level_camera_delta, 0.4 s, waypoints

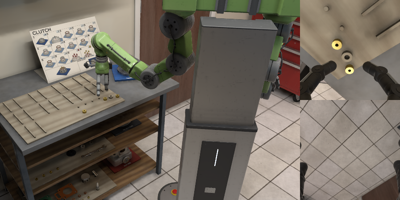R 633 890 1520, 0 100 0, -100 0 6, 126, tips 18 -74 147, 18 74 147, -18 74 147, -18 -74 147. L -214 897 1473, 0 100 1, -6 -1 100, 126, tips 18 102 130, 18 -104 128, -18 -28 146, -18 28 147. Base. Camera 976, 2 55 83, 100 -3 0

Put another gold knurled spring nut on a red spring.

R500500500 L491512471498484501500t500500500i500499498m500499500r500501500 B500500500
